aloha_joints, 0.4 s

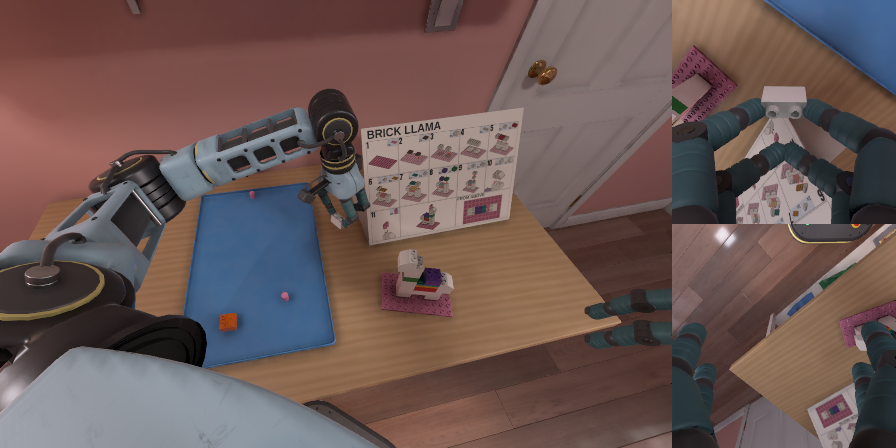R joints 99 70 -79 129 105 -103 -29, 358 -239 320, 0 0 -100, 0 100 0, 112, tips 19 -66 131, 19 66 131, -19 66 131, -19 -66 131. L joints 55 50 -53 108 -109 97 118, 474 207 185, 7 -9 -99, 34 94 -6, 25, tips 19 20 129, 19 -21 130, -19 -5 125, -19 5 126. Torso joints 731. Base. Camera 120 36 644, 54 30 -79, 48 -88 0
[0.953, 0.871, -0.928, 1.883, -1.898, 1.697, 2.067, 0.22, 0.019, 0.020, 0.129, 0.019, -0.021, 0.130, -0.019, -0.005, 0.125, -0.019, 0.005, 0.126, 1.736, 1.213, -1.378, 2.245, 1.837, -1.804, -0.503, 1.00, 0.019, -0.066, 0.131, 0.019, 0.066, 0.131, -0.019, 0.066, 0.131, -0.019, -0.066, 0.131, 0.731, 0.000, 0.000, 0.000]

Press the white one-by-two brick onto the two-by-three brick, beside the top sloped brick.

[1.070, 0.533, -1.046, 1.842, -1.935, 1.659, 1.699, 0.09, 0.019, -0.005, 0.119, 0.019, 0.018, 0.107, -0.019, 0.015, 0.111, -0.019, -0.016, 0.112, 1.736, 1.215, -1.378, 2.246, 1.838, -1.803, -0.504, 1.00, 0.019, -0.066, 0.131, 0.019, 0.066, 0.131, -0.019, 0.066, 0.131, -0.019, -0.066, 0.131, 0.731, 0.000, 0.000, 0.000]
